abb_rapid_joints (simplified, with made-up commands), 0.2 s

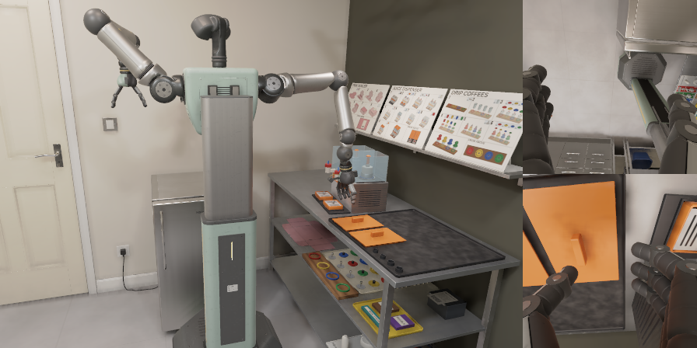R joints -28 102 -88 107 27 -15 87, -27 -620 126, 1 -17 -99, 100 2 1, 59, tips 0 -46 145, 23 32 147, 0 31 146, -23 32 147. L joints 0 136 9 120 -68 43 -137, 392 399 564, 0 0 -100, 0 -100 0, 126, tips 0 76 145, 23 -74 147, 0 -74 147, -23 -74 147. Torso joints 937. Base. Camera -1556 264 728, 93 -26 -27, -27 -96 1
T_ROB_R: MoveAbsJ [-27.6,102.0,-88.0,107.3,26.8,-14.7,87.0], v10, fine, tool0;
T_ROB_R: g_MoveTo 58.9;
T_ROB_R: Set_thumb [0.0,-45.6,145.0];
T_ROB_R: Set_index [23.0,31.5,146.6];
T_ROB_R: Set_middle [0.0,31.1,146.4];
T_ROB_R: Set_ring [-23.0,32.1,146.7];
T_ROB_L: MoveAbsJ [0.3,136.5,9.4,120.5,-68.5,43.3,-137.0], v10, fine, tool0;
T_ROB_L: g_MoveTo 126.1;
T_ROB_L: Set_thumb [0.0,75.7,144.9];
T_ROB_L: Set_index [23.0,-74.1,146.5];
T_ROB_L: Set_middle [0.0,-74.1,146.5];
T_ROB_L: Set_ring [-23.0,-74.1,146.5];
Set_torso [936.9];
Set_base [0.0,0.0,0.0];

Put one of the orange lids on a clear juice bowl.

T_ROB_R: MoveAbsJ [-28.5,95.5,-89.7,98.6,28.9,-12.6,87.7], v300, fine, tool0;
T_ROB_R: g_MoveTo 42.4;
T_ROB_R: Set_thumb [0.0,-35.6,145.0];
T_ROB_R: Set_index [23.0,23.8,146.6];
T_ROB_R: Set_middle [0.0,23.4,146.4];
T_ROB_R: Set_ring [-23.0,24.0,146.7];
